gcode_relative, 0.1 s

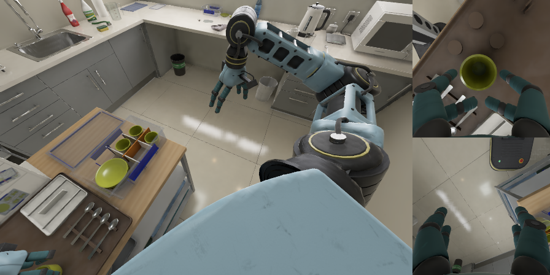R 399 -330 231, 0 0 -100, 0 100 0, 112, tips 19 -66 131, 19 66 131, -19 66 131, -19 -66 131. L 285 403 59, -20 7 -98, 31 95 0, 71, tips 18 39 131, 19 -49 131, -19 -13 105, -19 14 106. Base. Camera 112 -39 579, 46 -31 -83, -55 -83 0

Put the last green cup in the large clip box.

T2 G91 G1 X0.0 Y0.0 Z0.0 A0.0 B0.0 C0.0 S71.5
